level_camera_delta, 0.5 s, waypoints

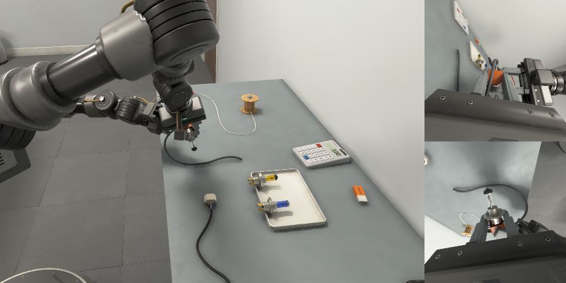R -62 505 826, 13 87 47, -95 24 -19, 33. L -70 499 850, 87 -2 -49, -29 -83 -48, 29. Camera 616, 0 54 84, 100 -1 0

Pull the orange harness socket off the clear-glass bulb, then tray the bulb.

R502502496499500500494 L495492517500500500489
